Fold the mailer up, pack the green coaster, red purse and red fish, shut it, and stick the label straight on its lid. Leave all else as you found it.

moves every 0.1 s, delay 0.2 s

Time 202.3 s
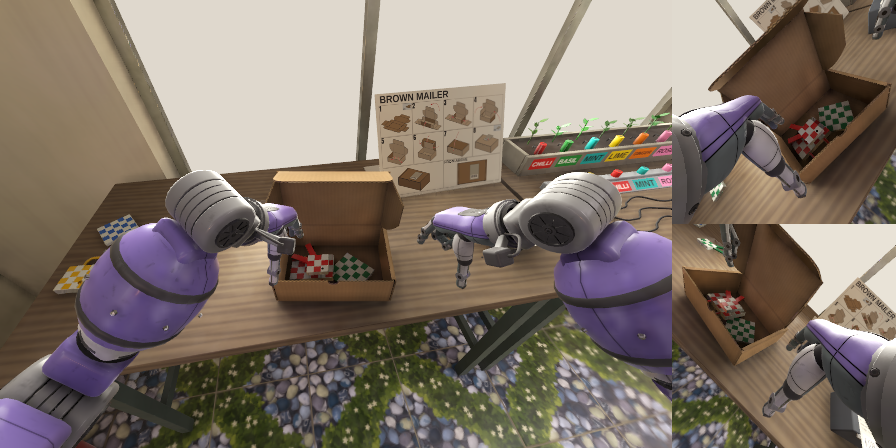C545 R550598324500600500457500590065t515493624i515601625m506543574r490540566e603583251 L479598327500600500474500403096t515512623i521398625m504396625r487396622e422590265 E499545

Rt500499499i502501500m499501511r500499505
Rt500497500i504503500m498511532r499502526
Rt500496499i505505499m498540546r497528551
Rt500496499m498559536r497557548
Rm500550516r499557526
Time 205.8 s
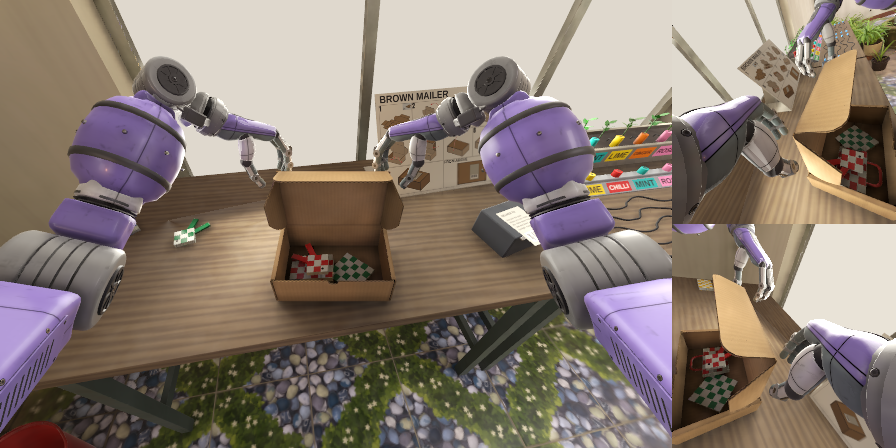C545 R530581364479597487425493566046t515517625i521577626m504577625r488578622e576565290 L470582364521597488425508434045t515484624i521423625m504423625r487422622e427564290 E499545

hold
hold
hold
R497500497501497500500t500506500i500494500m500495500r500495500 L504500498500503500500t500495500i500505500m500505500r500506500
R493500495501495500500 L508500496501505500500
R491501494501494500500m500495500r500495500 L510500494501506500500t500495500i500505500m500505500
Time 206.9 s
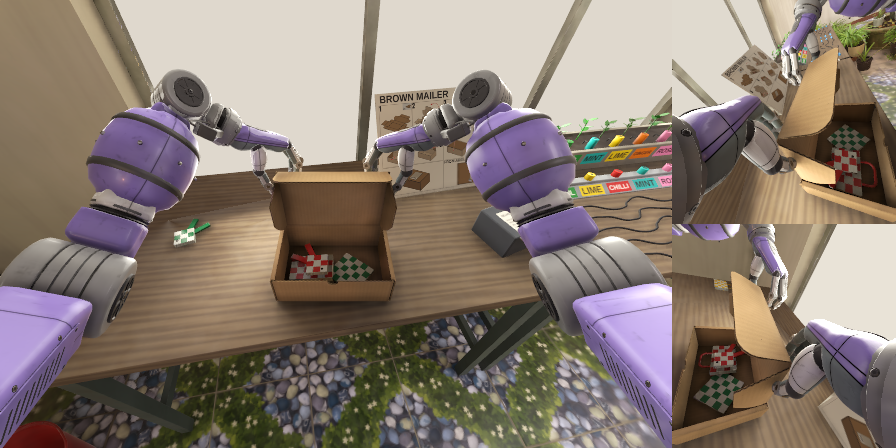C545 R525584361481597488417491556036t513520625i521570625m504571625r488572622e574566290 L476584361519597488418509443031t514477624i521432625m504429625r487429622e429566289 E499545

R499501497500500500500t504504499 L502501497i500498500r500499500
R499502494t504505499 L501502494t503496500
R499503490t504506499 L501503490
R499503487499500500500t504507499 L501504487499501500500t504494500
R499504486t505507499 L501505486
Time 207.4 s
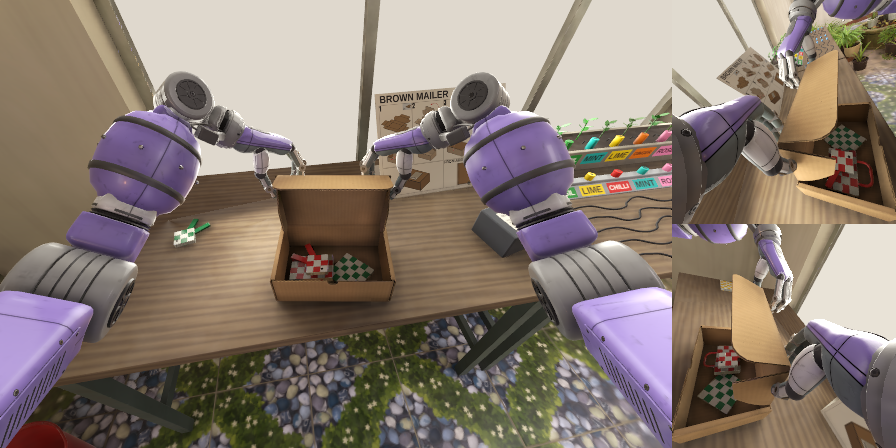C545 R524584358481597488417491554037t513519624i521571625m504571625r488572622e575568289 L477584358519598488417509444037t513481625i521429625m504429625r487428622e428568288 E499545

R499505486 L501506486499500500500t504494499
R499508485499501500500t505507500 L502509484499498500500t504494499
R499510483499502500500t504506500i500501500m500501500 L501511483r500499500
R499512482499503500500 L501512482499498499500t504495499
R499514483499503501500r500501500 L501513483499497498500i500499500m500499500
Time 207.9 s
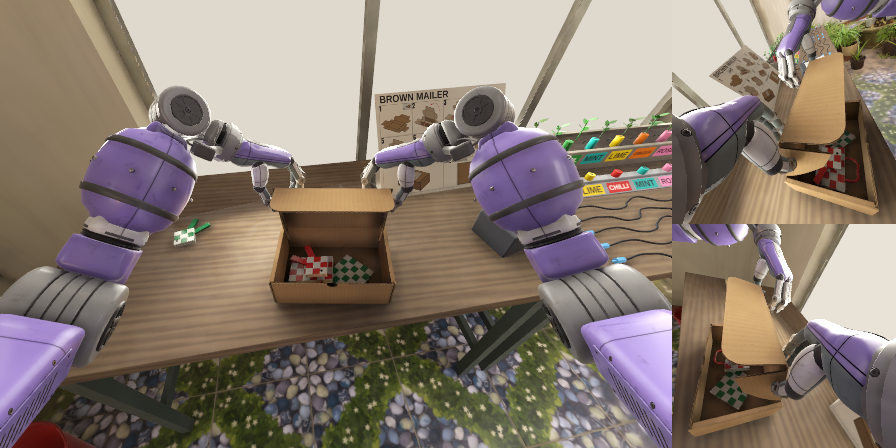C545 R524587350481597487417492555034t515522624i521571625m504571625r488572622e579574284 L477588350518598487418508444034t515478624i521429625m504429625r487428622e424574283 E499545

R500515485499503502500t503504500 L501515484499497498500
R500516486500503503500i500501500 L501516486500497497500t503496500i500499500r500499500
R500517487500504504500 L500517487500496497500m500499500
R500516489500503503500t501502499i500502500m500503500r500503500 L500515489500497497500t502498500i501497500m500497500r500497500
R501510494500500500500t501496499i500508500m500508500r500508500 L499510494500500500500t502504500i501491500m500492500r500492500
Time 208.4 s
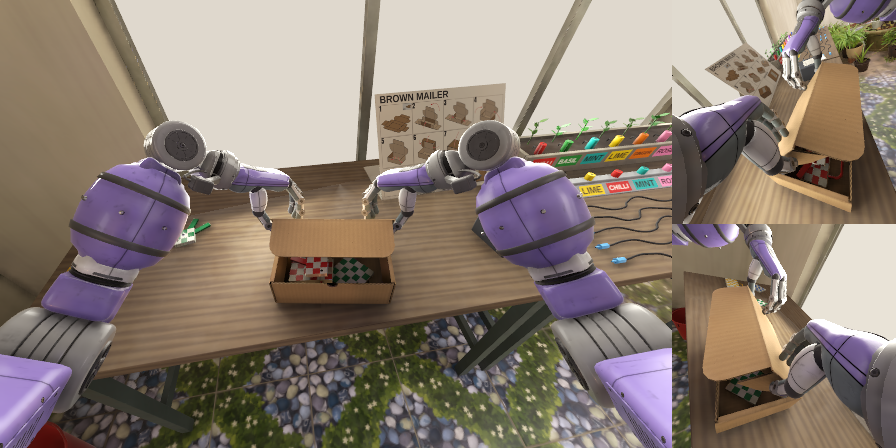C545 R524595343477597488421489560037t517521625i521573625m504572625r488572622e583582275 L477595342523597488421511439037t516479625i521427625m504428625r487427622e421582274 E499545

R501503498499497497500t500500499i500503500m500502500r500502500 L499504498499503503500t502500499i501496500m500498500r500498500
R502500500499496496500t500495500i500507500m500505500r500505500 L499500500498504504500t501505500i500493500m500495500r500495500
R502499500499496495500i500503500m500502500r500502500 L498499500499504504500t500503500i500497500m500498500r500499500
R502500499499496495500t500490500i500509500m500508500r500508500 L498500499499504505500t500509500i500492500m500493500r500493500
R502500499499496495500t499496500i500503500m500502500r500502500 L498499499499504505500t500505500i500497500m500498500r500498500
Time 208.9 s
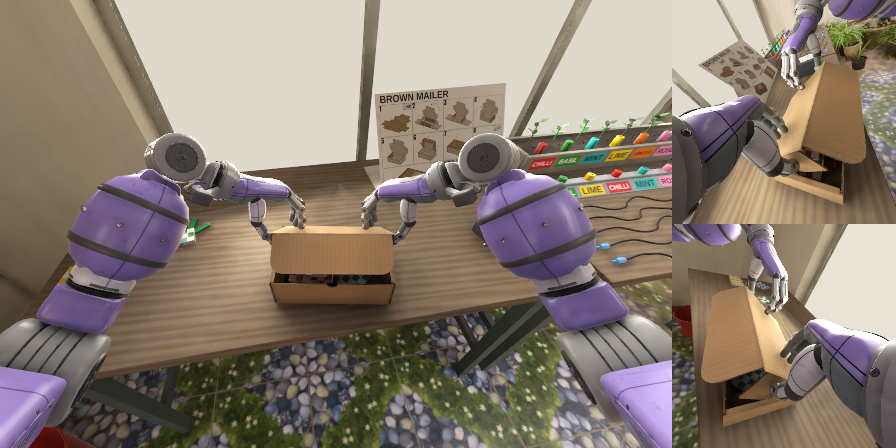C545 R525597341482597486418493557050t516516624i521582625m504579625r487579622e583582275 L476597341519597486419508443050t517484624i521418625m504421625r487420622e420581274 E499545

R502499499497499495500t499493500i500507500m500506500r500506500 L499499499498501505500t499507500i500493500m500494500r500493500
R501498498496503495500t499498500i500503500m500503500r500503500 L499498498496497505500t499502500i499497500m500497500r500497500
R501498497496506495500t499493500i500507500m500508500r500508500 L499498497496494505500t499507500i499493499m500492500r500493500
R501498497496506495500t500497500i501502500m500503500r500503500 L499498497496494505500t499503500i500497500m500497500r500497500
R501498497496506495500t500493500i501506500m500506500r500506499 L499498497495494505500t499507500i500494500m500493500r500493500
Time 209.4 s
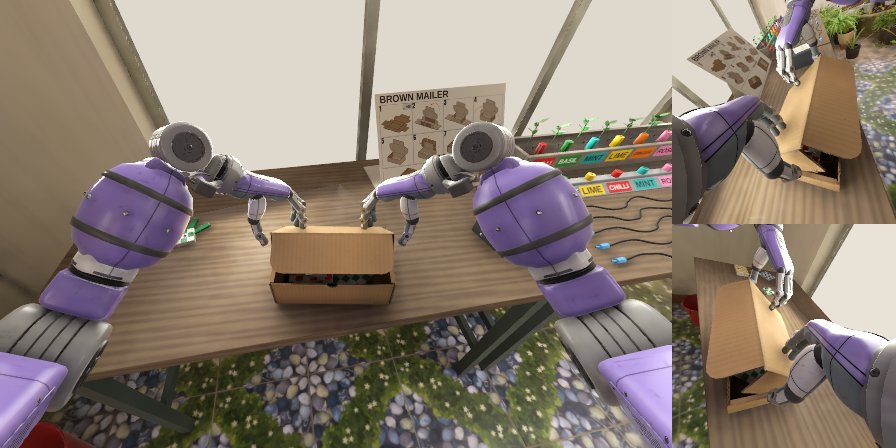C545 R526596340490598481419503558066t515508624i521591625m504587625r487587622e583579277 L475596340510598481419497441066t516493624i521409625m504414626r487413622e420579276 E499545

R500498497495506495500t500497500i501502500m500503500r500503499 L500498498495494505500t500503500i500497500m500497500r500497500
R500498497495506495500t500494500i500506500m500506500r500506500 L500498498496494504500t500506500i500494500m500494500r500494500
R500498497496506496500t500497500i500503500m500503500r500503500 L500497497496494504500i500497500
R499498497496506497500t500494500i500505500m500506500r500506500 L500497497495493504500t500506500i500495500m500494500r500494500
R499498497495506496500m500503500r500503500 L501497497495493503500
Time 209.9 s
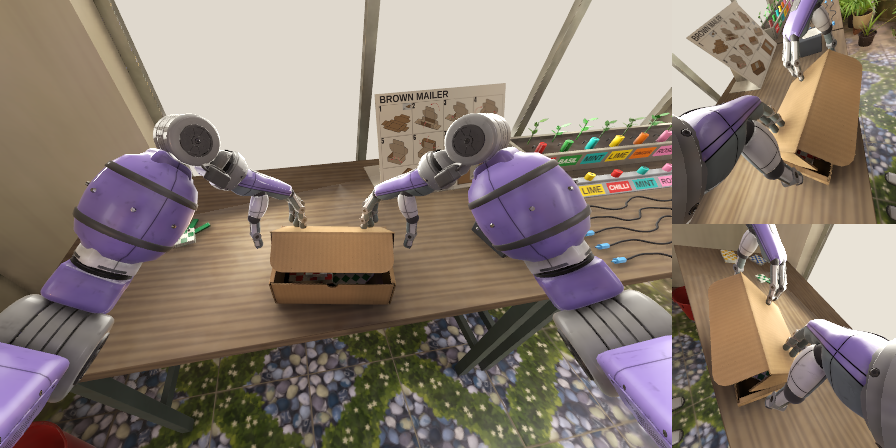C545 R527595338496597474426514566082t515500624i521599625m504594626r487595622e582577279 L474595338504597474427486433083t515501625i521401625m504406626r487405622e421577278 E499545

R499497497495507496500t500494500i500505499m500506500r500506500 L501498497496494503500t500505500m500495500r500495499
R500497497495507496500t500497500i500503499m500504500r500503500 L500498497496494504500
R500498497496506497500t500498500r500503500 L500497497495493504500i500501501
R500498497496506497500 L500497496495493503500i500502501r500499500
R500498497495507496500i500498501 L500498497496493503500i500503501e498495503
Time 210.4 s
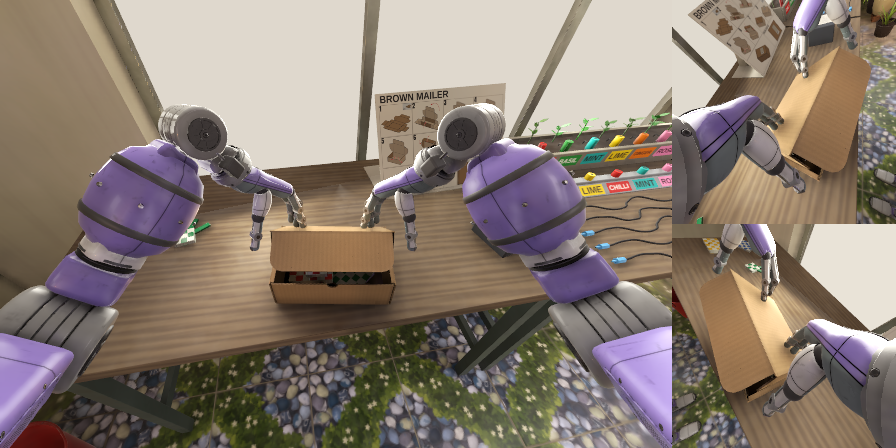C545 R527593336498594466436525573095t515493624i521605624m504601626r487601622e581576281 L475593336502594466437475426095t515507624i521396625m504399626r487399621e422576280 E499545

R500497496495507496500e502493504 L500498497496493504500i500504501
R499498496497508497500i500497501e505493502 L500498496497492503500e495493502
R499498496499509498500i500496501e506495500 L502498496498492502500e494495500
R498499496499509498500e505496500 L502499496499491502500i500502500
R497499496499509498500i500497501e506495500 L502499496499491502500
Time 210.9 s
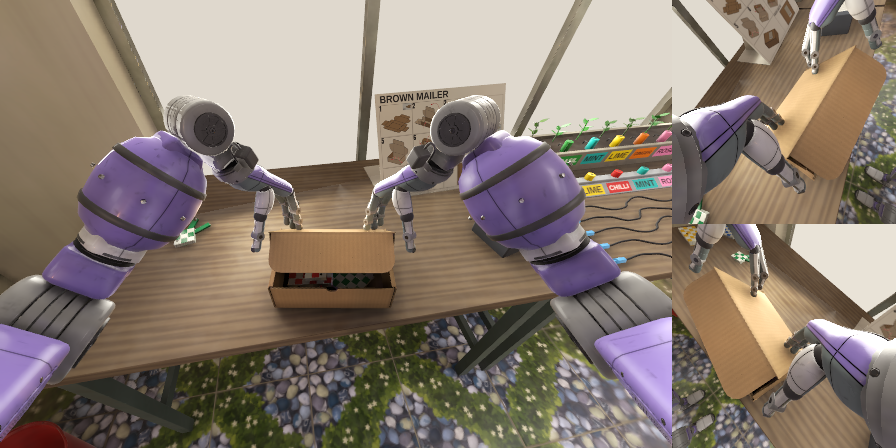C545 R526592334498592461449533579095t515493624i521603625m504601626r487602622e582573282 L475592334502592461449467420093t515507624i521399626m504399626r487398621e421573281 E499545

R497499497500509498500e506495500 L503500496500490502500
R496500497501510498500 L504500496501489502500
R495501497502511498500 L505500497502489501500
R495501497502511499500 L505501497502489501500e497499499
R495501497502511499500 L505501498502490501500i500499500e493495500
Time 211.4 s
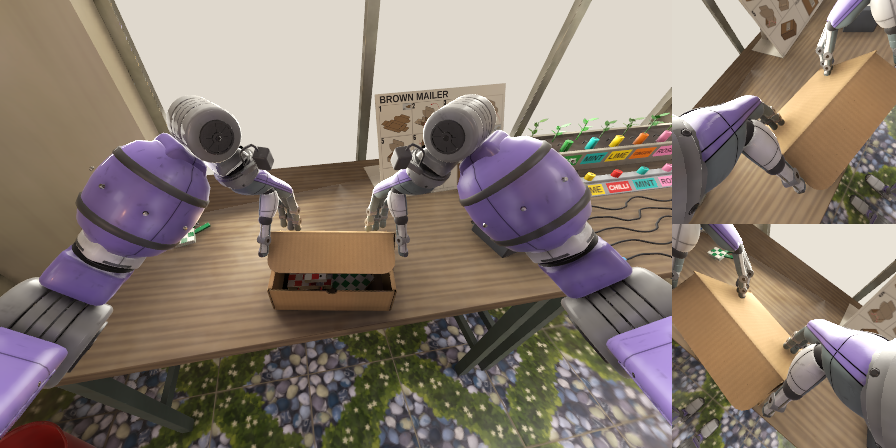C545 R524592332494593463466533588093t515493624i521601626m504601626r487602622e584572282 L477592332506593463467467412093t514508624i521400625m504399626r487398621e421574280 E499545

R495501498502510499500 L505501498502490501500e495497500
R496502498503509499500 L504501499503491501500
R496502499503509499500 L504502499503491501500
Rt501501500
R499501500500502500500i500501500 L501501500500498500500
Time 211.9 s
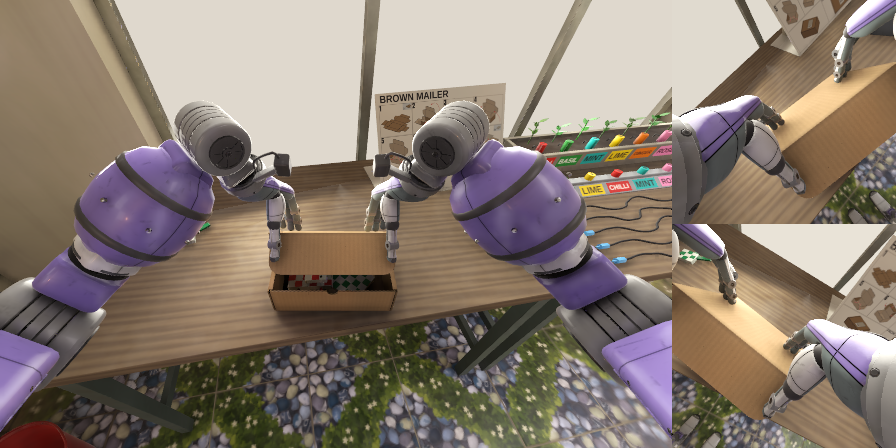C545 R522592331490594469483529594094t514492624i521600626m504601626r487602622e583574281 L479592331511594469484471406094t515508624i521399625m504399626r487398621e419574280 E499545

R500500500 L500500500
Rt501501501 Lt501499500
R499500499501500500500i500499500m500498500r500498500 L500500499501500500500t501500500i500502500m500502500r500503500
R498502496505500501500i500498500 L499502496505500499500t500492502i500505501r500506500
R498504492508499502500i500497500m500496500r500496500 L497503492509501499500i500504501
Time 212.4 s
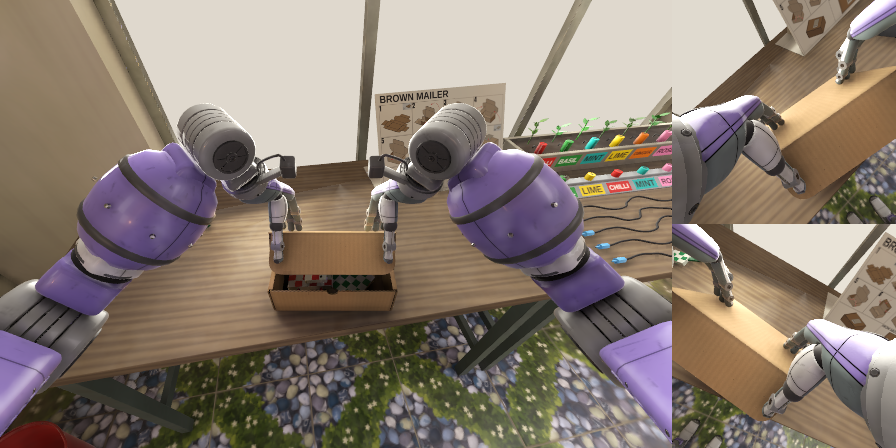C545 R522592331489595469485529595094t515492624i521601626m504601626r487601622e583575281 L480592331511595469486471405093t515508624i521400625m504399626r487399621e419574280 E499545

R497504489510499502500m500501500 L496504490510501498500i500503501r500504500
R497504490511500502500t500508502i500497501m500498500r500496500 L496505490511501498500m500501500
R498505494511499502500r500497500 L497506494511501498500i500503500
R500506498511499502500t500508501i500497501 L498507498511501498500t499499500
R500507500512499503500t500504500i500499500 L500507500511501497500t499498500i500501500
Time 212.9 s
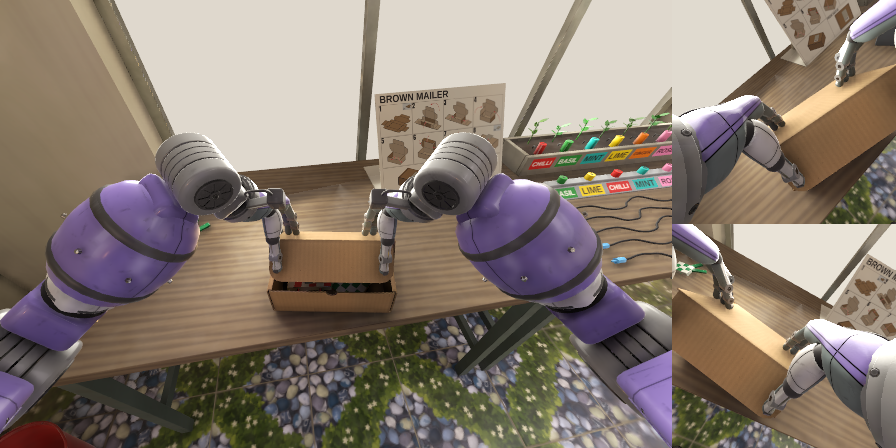C545 R520594328486598487483511598085t515498626i521597626m504598625r487596622e588579274 L478594328514598487484490402083t516501626i521404626m504401626r487405621e412578271 E499545

R501507500512499503500 L500507500512501497500
R501506500509498502500m500499500r500499500 L499505500510502498500t500499500m500501500r500501500
R500504501507498502500t500502500i500499500e509501489 L499504501507502498500t500499500i500501500
R500504502506498502500m500499500r500498500 L500503502506502498500
R501504502506498502500t499503500m500499500 L500503502506501498500
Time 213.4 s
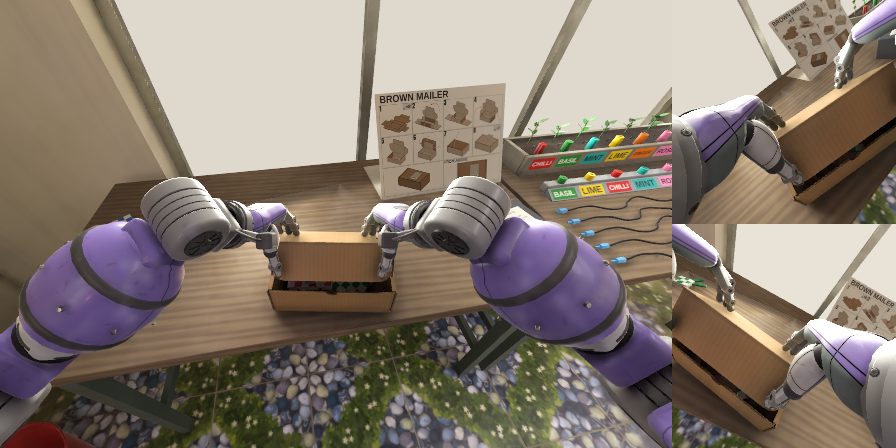C545 R520597328482598505480492598081t516500626i521596627m504597625r487594622e593582266 L478598329518598505481509402081t515499626i521405626m504402626r487406621e408582262 E499545

R500503502505498502500i500499500m500499500 L500503501505502499500t500499500m500501500r500501500
R500502503505499501500m500499500r500499500 L500502502504502499500t500498500i500501500
R501503503505499501500i500499500m500498500 L499503502504502498500t500497500i500502500m500502500
R501503502504498501500t500502500r500499500 L499503502504502498500t500499500i500501500m500501500
R500502501503498501500i500499500 Lt500499500m500501500r500501500
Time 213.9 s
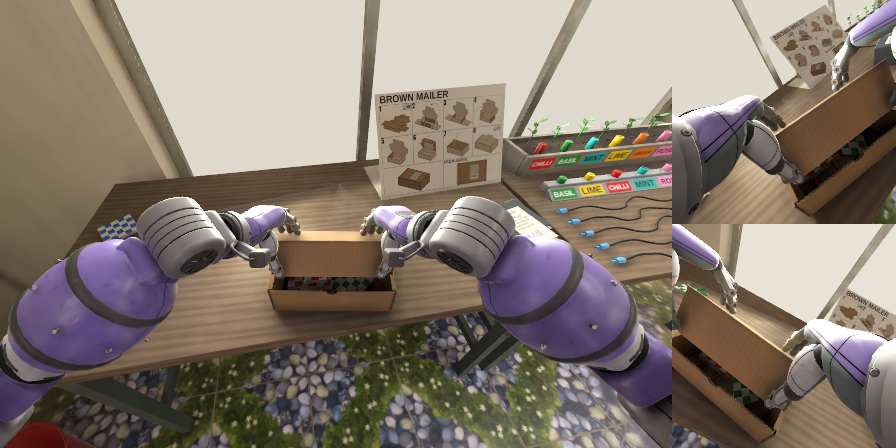C545 R520599330479597513478482596078t515502625i521594627m504595625r487593622e596583261 L478599330521597513478518404077t515498626i521407626m504403626r487407621e405583257 E499545

R500502500502499501500t500502500r500499500 L500502500502500500500i500501500
R500506497506500501500t500503500i500498500m500499500r500499500 L500506498506500500500r500501500
R500511494511501500500 L500511494511500500500
R500515492514500500500m500499500r500498500 L500515491514500500500m500501500r500501500
R500515493514500500500i500498500m500499500 L500515492514500500500
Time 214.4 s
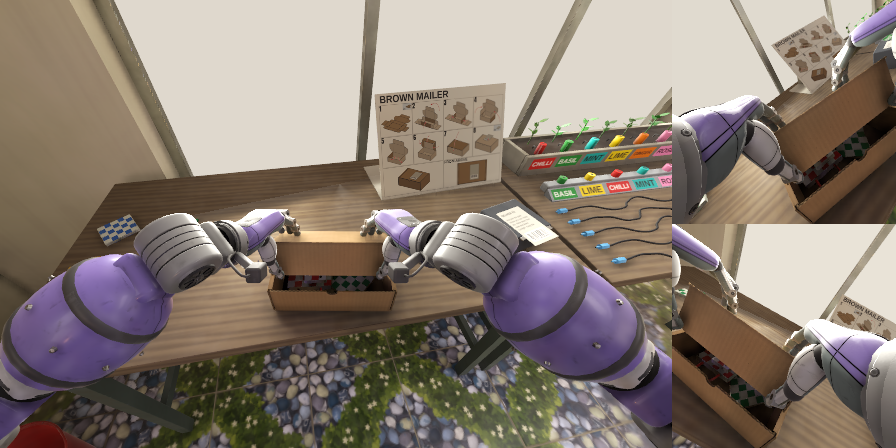C545 R520601329478595523477472593075t516504625i521593626m504594625r487591622e597586255 L478601329522595523477528407076t516497626i521407626m504404626r487408621e404585251 E499545

R500514494512500500500t499503500 L501513494512500500500
R499511495510500500500i500497500m500499500 L501510496510500500500
R500507497506500500500m500499500r500499500 L501507498t500499500
Rt500502500i500495500m500498500 L500504499
Rm500497500r500498500 L500502500500500500500i500502500
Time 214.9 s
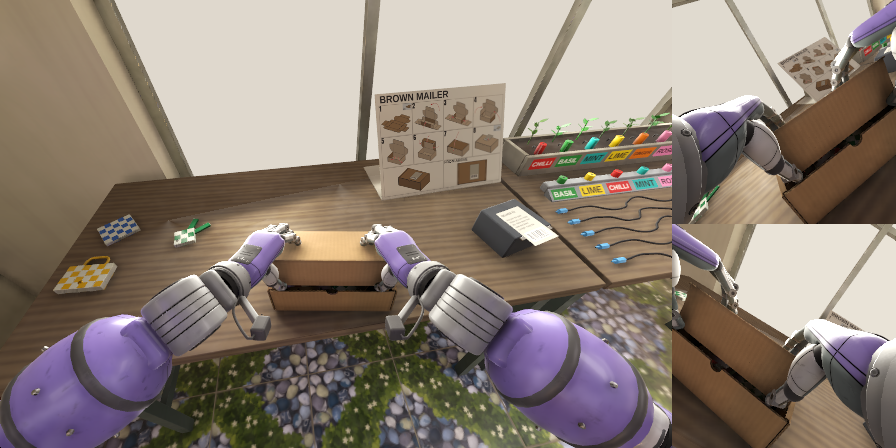C545 R520606327478588541477454586073t515506625i521594626m504593625r488590622e598590244 L478606327522588541477546414074t515495626i521407626m504405626r487408621e404590240 E499545

Rt500502500i500495500 Lr500501500
R500501500499500500500 L500501500498500500500m500501500
R500500499492501500500t500503500i500495500r500499500 L500500499492499500500i500502500
R500498498484501500500m500498500 L500498499485499500500e497490523
R500496498481501500500t500504500i499495500m500497500r500498500 L500496498481499500500t500501499
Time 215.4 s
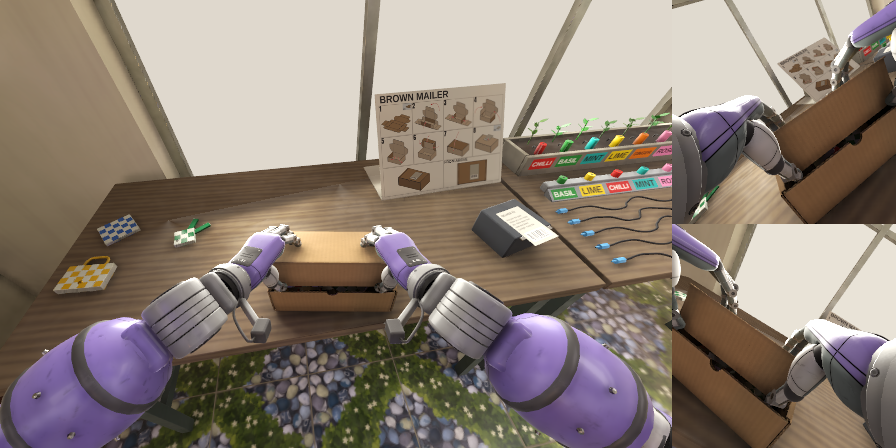C545 R521606327478590538477458588071t515506625i521592626m504592625r488588622e598590245 L478607327522590538478542412073t515494626i521408626m504406626r487409621e404589241 E499545

R500497498480501499500r500499500 L499496498480499501500t500500499m500501500r500501500
R499499498483501498500m500496500 L500498499483499502500
R499502499486500497500t500504500r500499500 L501501500486499503500t500498500i500503500m500502500r500502500
R499504500487500496500t500504500i500497500m500494500e493493520 L501503500487500504500t500497500i500503500m500503500r500503500
R499504500486500496500t500505500i500497500r500499500 L501503500487500504500t500496500i500504500m500504500
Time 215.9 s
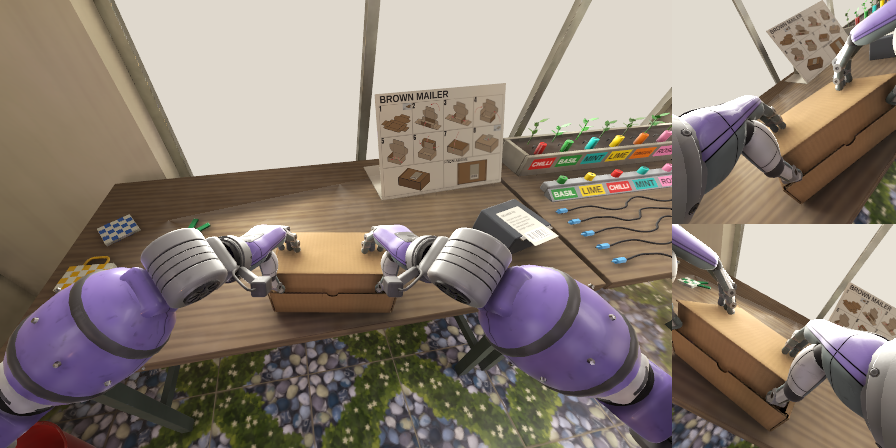C545 R520606325480598508478487597067t516508625i520587625m504593625r488587622e595586257 L478606325519598508479512403072t515494625i521409626m504406625r487410621e405585254 E499545

R499504500487500496500t500507499i500497500m500493500r500498500 L501503500488500504500t500495500i500504500m500504500r500502500
R499504500488499496500t500508499i500497500m500492500 L501504500488500504500t500493500i500505500m500505500r500502500
R500504501489499497500t500508499i500495500m500492500 L500504501489501503500t500492500i500505500m500505500r500503500
R500505501489500497500t500507500i500494500m500493500r500499500 L500505501489501503500t500491499i500506500m500506500
R499505501488500497500t499502500i501497500m500496500 L501506501488500503500t500490498i500508499m500508499
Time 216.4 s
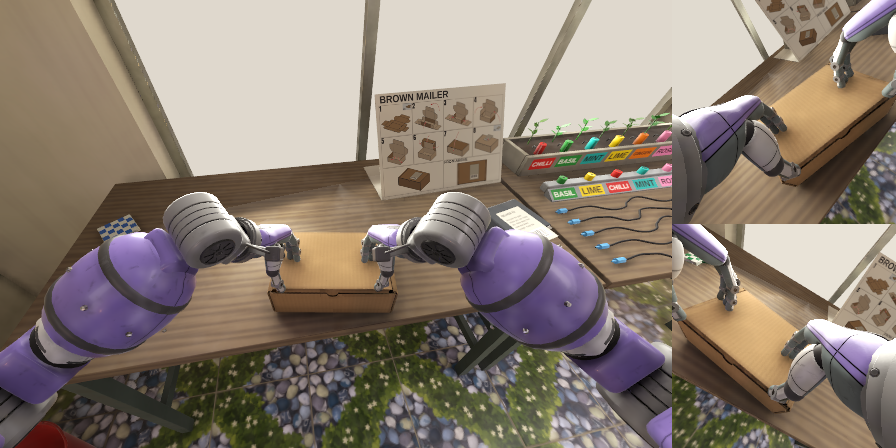C545 R520608324487598486477511597053t516517624i520582625m504585625r488585622e591583267 L478608324513598486478489403057t515486625i521416626m504411625r488414621e410583263 E499545

R499505502489500497500t499494500i501502500m501500500 L501505502489500503500t500507499i500497499m500503500
R499505501493500498500t499490500i500505500m500503500 L500505501493500502500i500495500
R500505499t500491500 Lr500499501
R500505498498500500500t500495500m500505501
Ri500501500r499501501 L499505498498500500500m499498502
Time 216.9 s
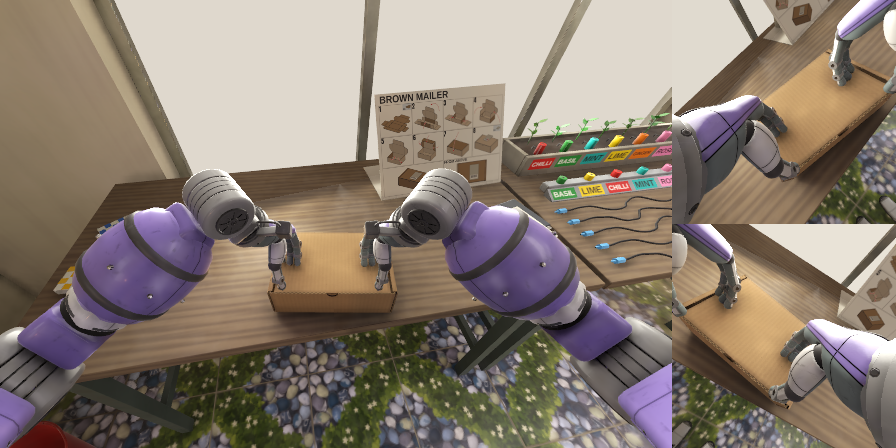C545 R520608325491596473478525594056t515511624i521583626m504581624r488584621e587582272 L478609325509596473479475405057t515489624i521416626m504418624r488416621e414582269 E499545

Rm500505501 Lm499497502
hold
R500504499m500506502 L500505499r500499500
R500499499r499500502 L499500499m499497501
R500493500t500503500i500498500m500500501r500497501 L499493499t500496500i500502500m500502501r500502500
R500487501t500509500i500492500m500492500r500491500 L499485501499500500500t500494500i500504500m500505500r500505500
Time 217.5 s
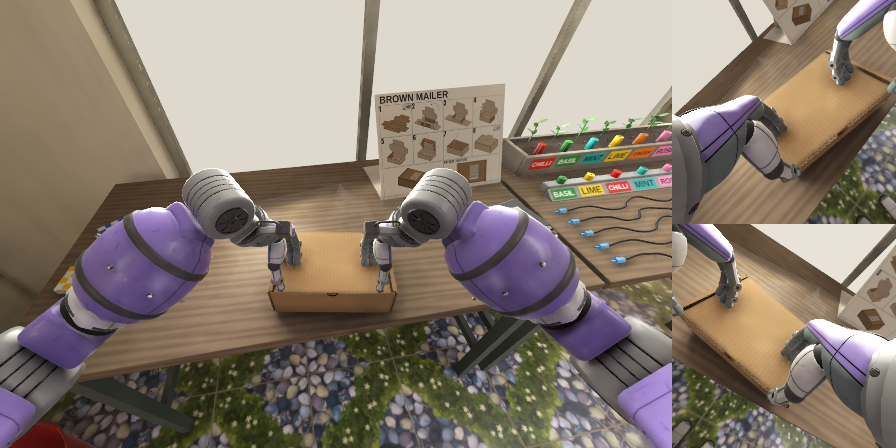C545 R520608324492596473478525594059t515509624i521584625m504583625r487586621e587582272 L478608324508596473478475406059t515490624i521416626m504417625r488415622e414581270 E499545

R500481501501500500500t500512500i500488500m500488499r500489499 L500479502500501500500i500505500
R498477501503500500500t500511500i500488500m500487500r500488499 L499478505502505500500t500495501i500505500m500506500r500505500
R496476501506500501500t500510500i500489500m500489500r500489500 L497478509504509499500t500496500i500505500m500505500r500505500
R494485503508500502500t500508500i500494500m500495500r500495500 L496485512504511499500i500505500m500505500r500505500
R494495503510501501500t500503500i500496500m500496500r500496500 L496493512504511500500t499496500i500506500m500506500r500505500
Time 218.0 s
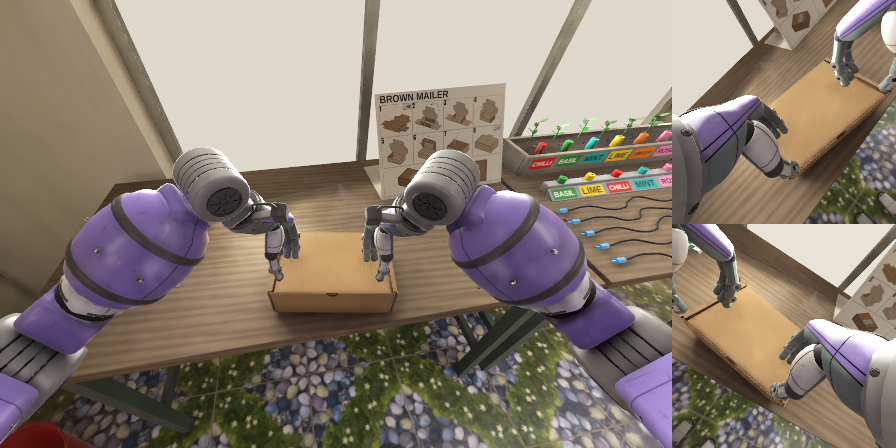C545 R520599324491596475478523595035t515522624i521571626m504571626r487572621e586579275 L478599326507596473473476407046t516484625i521422626m504423626r488421622e414577273 E499545

R493500503511501501500t500499500m500499500 L497498512504512500500t499496500i500506500m500505500r500505500
R493501503511500502500t500504499i500496499m500497499 L497500512504512499500i500506500m500505500r500505500
R493501503511500502500t500502500i501500500m500499500 L496500512505512499500t500496500i500506500m500506500r500505500
R493502502511500501500t500504499i500498499m500499499 L496499512505511500500t500496500i500506500m500506500r500505500
R493501502510500501500t500499500i500501500m500501500 L496499511504511500500t500496500i500506500m500506500r500505500
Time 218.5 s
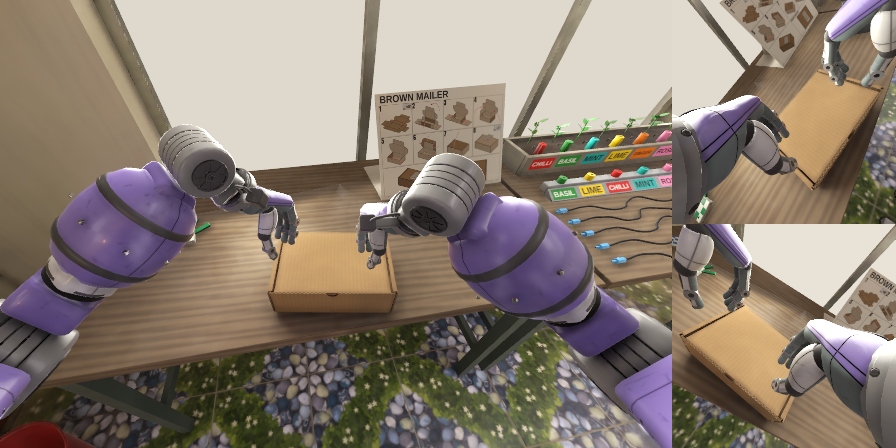C545 R516597327488599493478504598022t515528624i521564625m504565625r487566621e587581272 L476596332503598479453483413032t515478624i521431626m504431626r488429622e413575274 E499545

R494501503509501501500t500499500i500501500 L497500511504512499500t500495500i500506500m500506500r500505500
R496501502507501501500 L496500512505512499500t500495500i500506500m500506500r500505500
R497501501505500501500 L496500512505512499500t500495500i500506500m500506500r500505500
L496499512504512500500t500495500i500506500m500506500r500505500
L496499512504512500500t500495500i500507500m500506500r500505500
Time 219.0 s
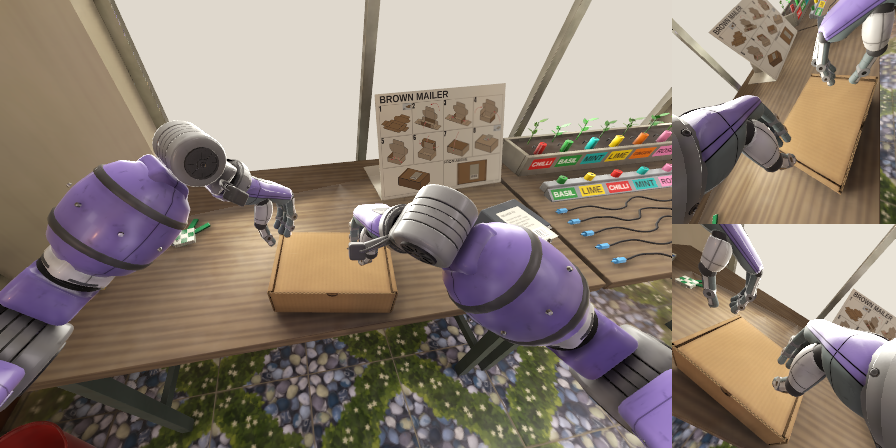C545 R513597328487599509479488597023t515528624i521565625m504566625r487566621e587584269 L474596339501599488435491424016t515471625i521440626m504441626r488437622e412573275 E499545

L496500512505512499500t500495500i500507500m500506500r500505500
L496500512505511499500t500495500r500505500
L497500511504510500500t500495500r500505500
L497499509504510500500t500495500r500505500
L498500507503508499500t500494499
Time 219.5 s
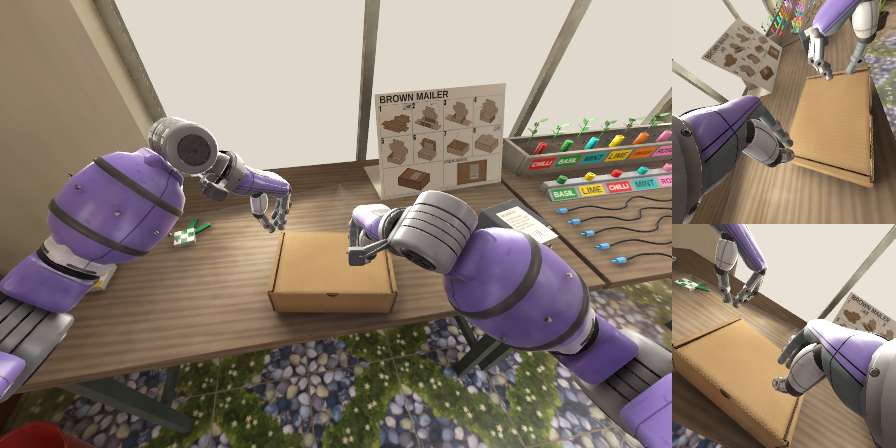C545 R513597329487598511479486597023t515528624i521565625m504566625r487566621e587584269 L471596346500600496421497439000t515464625i521450625m504449626r488445622e413571278 E499545

L498500506502505500500t500496499i500500499m500501499
Lt501495498i500502499m500502499
L500500500500501500500
hold
hold
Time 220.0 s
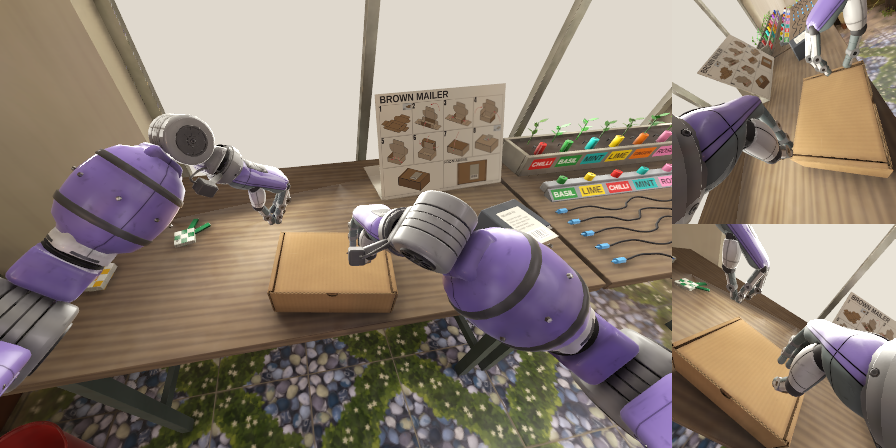C545 R513597329487599511479487597023t515528624i521565625m504566625r487566621e587584269 L471596349500600500415499448000t515461625i521452625m504451625r488449622e414570279 E499545

hold
hold
hold
R499501501 Lt501495499i500499500
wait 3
Lt500496498
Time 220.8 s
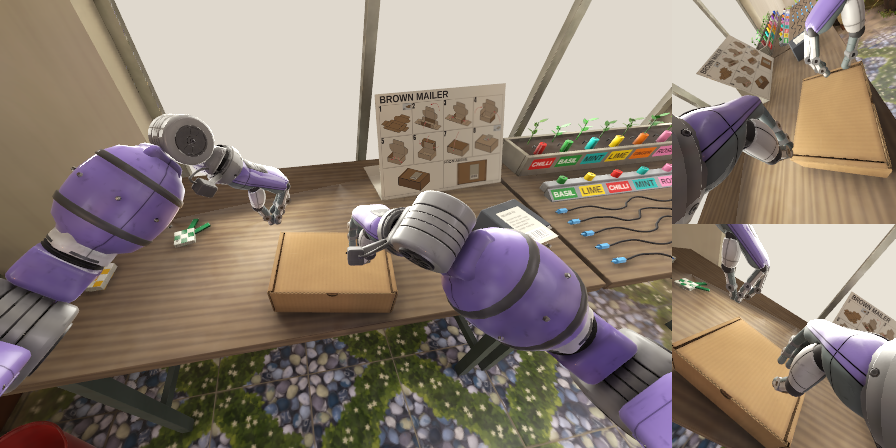C545 R513598329487599511479487597023t515528624i521565625m504566625r487566621e586584269 L471595348500600499414500448000t514462625i521452625m504451625r488449622e414570279 E499545

B501498500
B501495501
B501493501
B500490502
L500500500 B500488502
B501486502
B502484502
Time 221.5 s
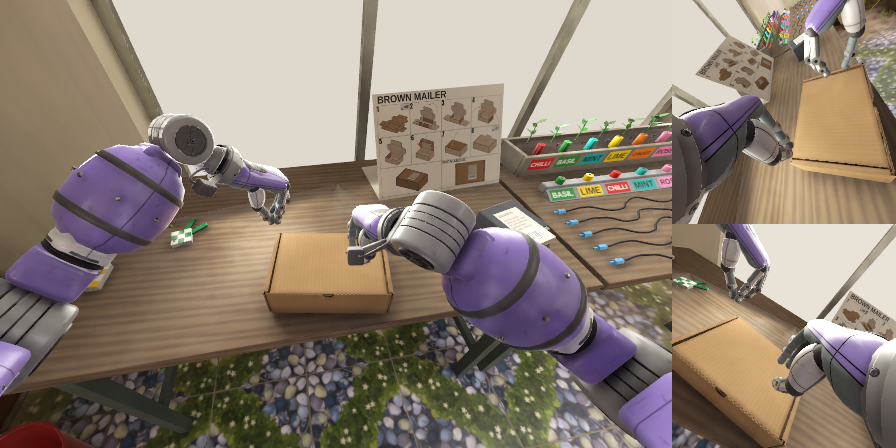C545 R513598329487599511479487597023t515528624i521565625m504566625r487566621e587584269 L471596348500600499414500448000t514462624i521452625m504451625r488449622e415570278 E499545

B502481503
Li501498500 B501478504
B501477504
B502475504
B502473504
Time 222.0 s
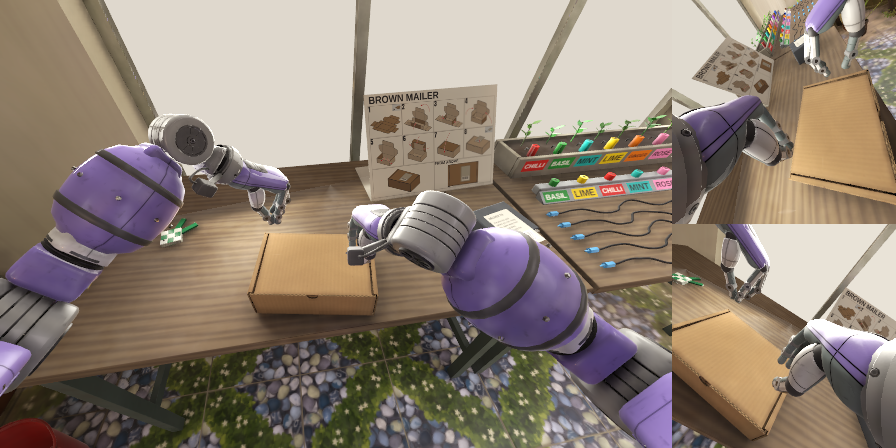C545 R513598329487599511479487597023t515528624i521565625m504566625r487566621e588584269 L471596349500600499414500448000t514462624i521452625m504451625r488449622e415570278 E499545

B502471504
B503469505
B503468505
B503466506
B502465506
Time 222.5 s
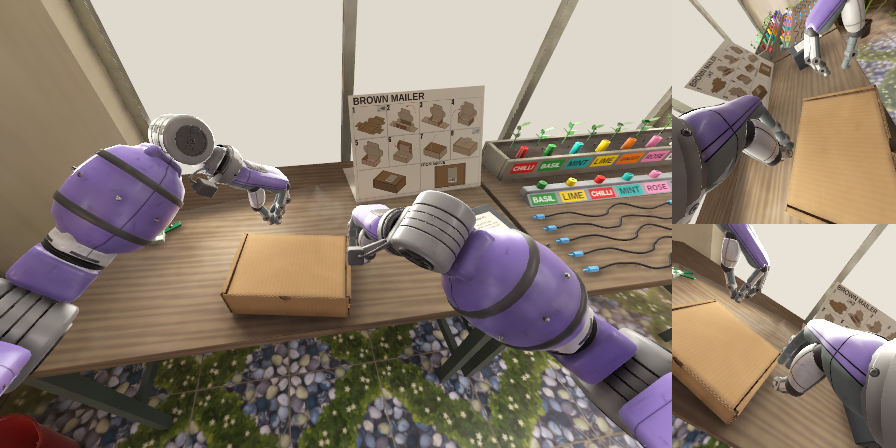C545 R513597329487599511479486597023t515528624i521565625m504566625r487566621e588584270 L471595349500600500414500448000t514462624i521452625m504451625r488449622e415570279 E499545

B503464506
B503463505
B503462506
B503461506
B503461506
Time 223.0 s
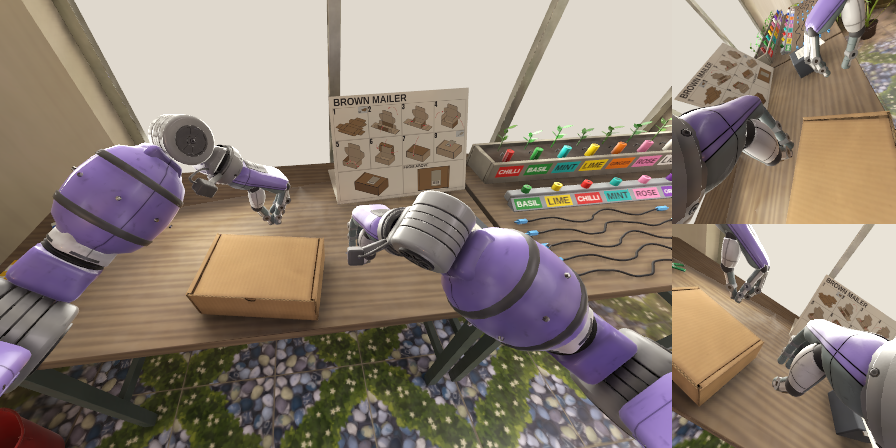C545 R513598329487599511479487597023t515528624i521565625m504566625r487566621e589584270 L471596349500600499414500448000t514462624i521452625m504451625r488449622e416570278 E499545

B503459506
B503459507
B503458507
B503459507
B503460506
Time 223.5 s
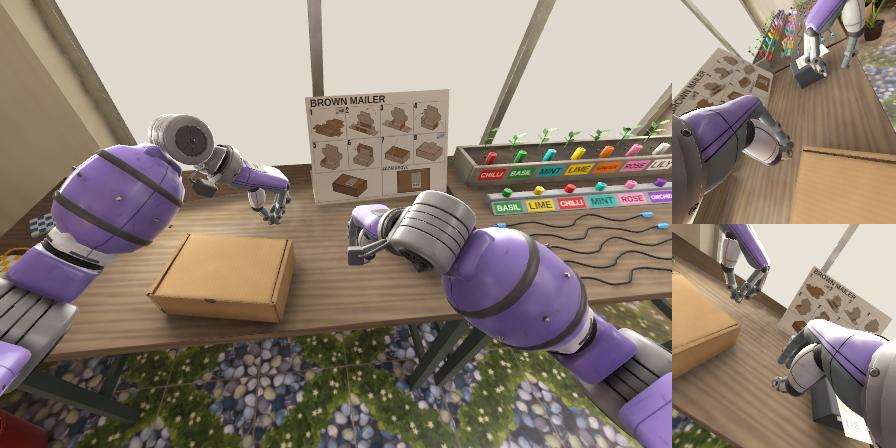C545 R513598329487599511479487597023t515528624i521565625m504566625r487566621e589584270 L471596349500600499414500448000t514462624i521452625m504451625r488449622e416570279 E499545

B503459506
B503459506
B503461506
B504461507
B503461507
